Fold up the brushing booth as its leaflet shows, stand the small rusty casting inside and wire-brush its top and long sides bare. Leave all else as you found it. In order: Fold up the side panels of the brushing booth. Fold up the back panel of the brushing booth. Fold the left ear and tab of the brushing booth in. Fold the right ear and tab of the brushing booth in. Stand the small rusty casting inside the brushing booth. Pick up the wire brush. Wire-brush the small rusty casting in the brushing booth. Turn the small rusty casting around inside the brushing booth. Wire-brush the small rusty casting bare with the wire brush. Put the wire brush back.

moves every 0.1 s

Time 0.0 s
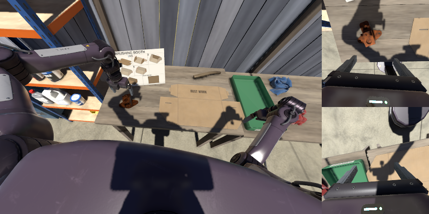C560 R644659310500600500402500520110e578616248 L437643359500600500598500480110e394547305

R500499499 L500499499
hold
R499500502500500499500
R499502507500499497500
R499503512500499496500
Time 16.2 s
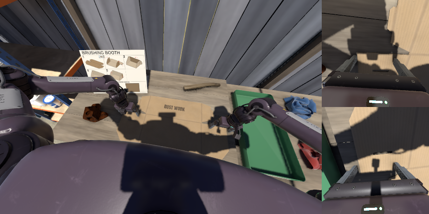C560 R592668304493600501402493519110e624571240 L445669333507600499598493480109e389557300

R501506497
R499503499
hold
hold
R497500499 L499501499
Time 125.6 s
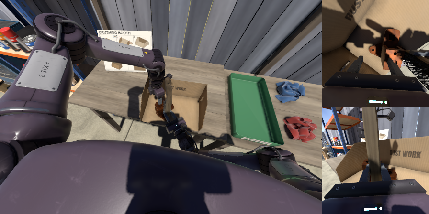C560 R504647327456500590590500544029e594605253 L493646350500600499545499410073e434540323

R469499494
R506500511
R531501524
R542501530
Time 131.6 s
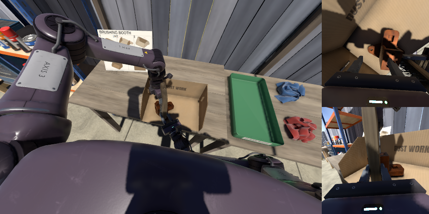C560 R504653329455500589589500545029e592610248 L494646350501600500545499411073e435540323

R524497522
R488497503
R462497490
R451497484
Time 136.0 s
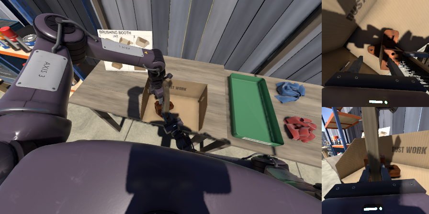C560 R507652330455500589589501545029e594609247 L494647350501600500545499411073e434540323

R506497511
R473497494
R454497484
R457497485
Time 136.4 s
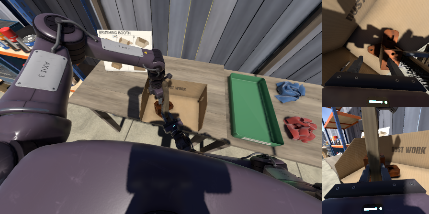C560 R501652328456500590590500544029e590611246 L493647350501600500545499411073e434540323

R488497501
R522498518
R539498526
R541498526
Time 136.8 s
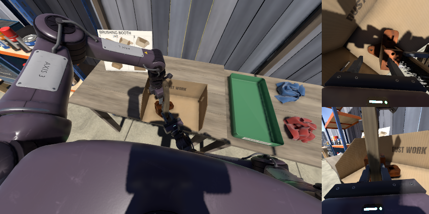C560 R506652330455500589589500545029e594609247 L494647350501600500545499411073e434540323

R538497525
R532498522e514488506
R523502518e506493506
R514505513e499500504
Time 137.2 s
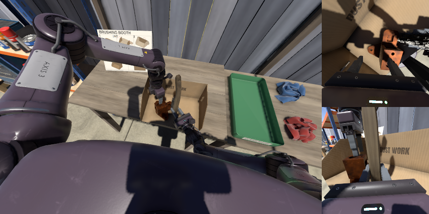C560 R520653337455501589589501545029e601603247 L493646350501600500545499411073e434540323

R502504506e494504503
R491500500
R485499497
R484498497
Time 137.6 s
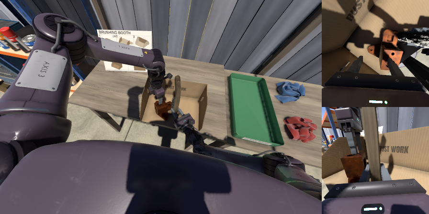C560 R520654337456501590590500544029e599604247 L493646350501600500545499411073e434540323

R493498501
R503498506
R510498510
R511497511
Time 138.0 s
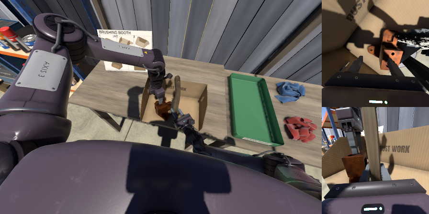C560 R521654337455501589589501545029e600604247 L494646350501600500545499411073e434540323

R502497506
R492497500
R485497497
R484498496
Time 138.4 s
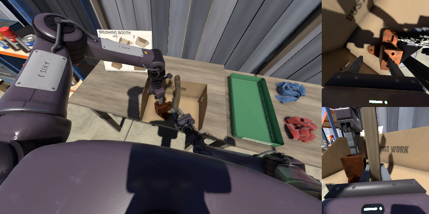C560 R520654337456501590590500544029e599605247 L493646350501600500545499411073e434540323

R493498501
R504498506
R511498510
R511498510
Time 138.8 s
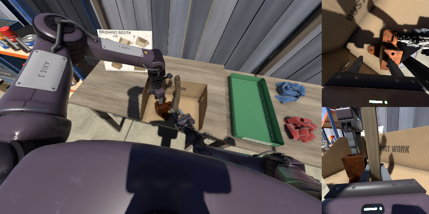C560 R521654337455501589589501545029e600604247 L494646350501600500545499411073e434540323

R502497505
R492497500
R485497497
R484497496
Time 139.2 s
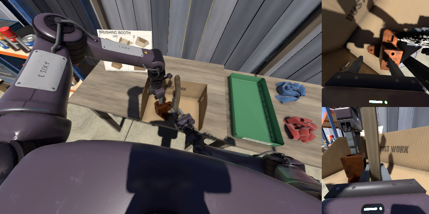C560 R520654337456501590590500544029e599605247 L493646350501600500545499411073e434539323

R493497501
R503497504
R506493498
R503489487
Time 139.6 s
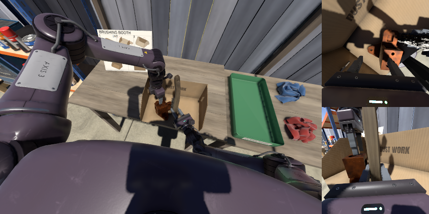C560 R520653336455500589589500545029e600604246 L494646349501600499545499411073e434539322

R498488472
R495487463
R493487458e507497487
R492488457e506498488
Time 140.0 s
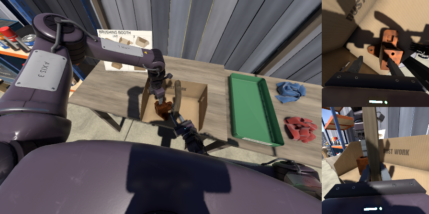C560 R518647321455500589589500545029e604602240 L494646349502600499545499411073e434540322

R492490460
R493491466
R496494480
hold
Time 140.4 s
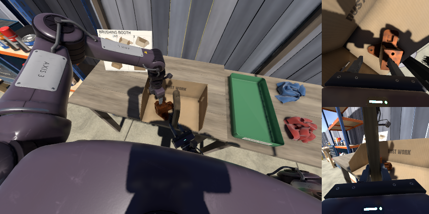C560 R515644307456500590590500544029e606602235 L494646350502600500545499411073e434539323

hold
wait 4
R499500499
hold
hold
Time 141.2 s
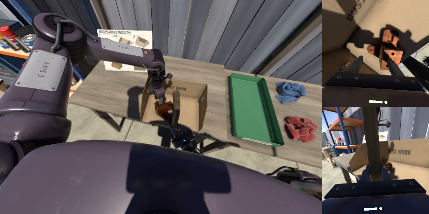C560 R515644307455500589589500545029e606602235 L494646349502600499545499411073e434539322

hold
L498503495501500502511
L500497494502500500500
L508494489506501491500e479496496
L517492484511501481500e461501492
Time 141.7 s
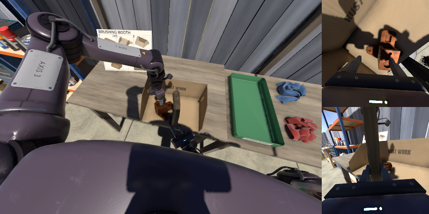C560 R515644306455500589589501545029e605602234 L495645347507600503545499411084e429538321

L520496481513500476500e455510489
L520503482513499476500
L512514489508500484500
L505522497
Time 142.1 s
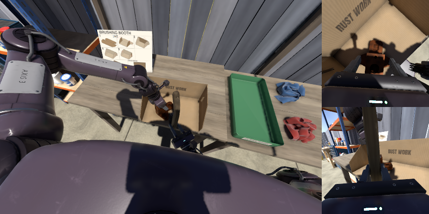C560 R515644307455500589589500545029e606602235 L503648340537591519545500411084e414546318

L502521500
L501515499500500500460
R500499498 L499507499500500500460
L499502498500500500460
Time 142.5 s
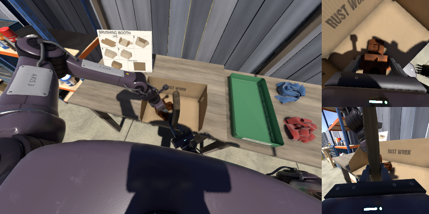C560 R515645307455500589589500545029e605602234 L503655340537591519545500411084e414550317

hold
L499499499500500500460
L500499499500500500460
L500499499500500500460
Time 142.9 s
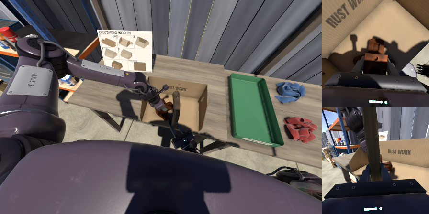C560 R515645306455500589589500545029e605602234 L503655340537591519545500411056e415550318

L500499499501500499490
L500499499501500499490
L501497498500500500490
L503494497500502500500
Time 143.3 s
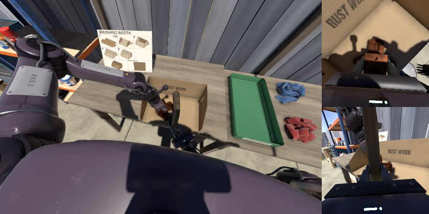C560 R515644306455500589589500545029e605602234 L503655340538591519544500410056e414550317

L509493494500511500500e508493504
L517492489500521499500e512492505
L522492486500528499500e516493506
L523492485500530499500e522492507
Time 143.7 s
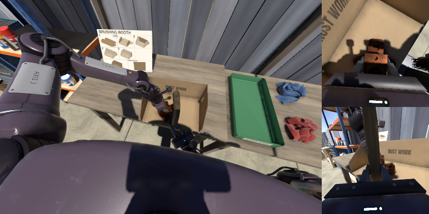C560 R515644306455500589589500545029e606602234 L509654336541591507517500402056e419547319

L520492488500530499500
L513492491500530499500
L506492494500530499500e515499503
L502492495500530499500e515499503
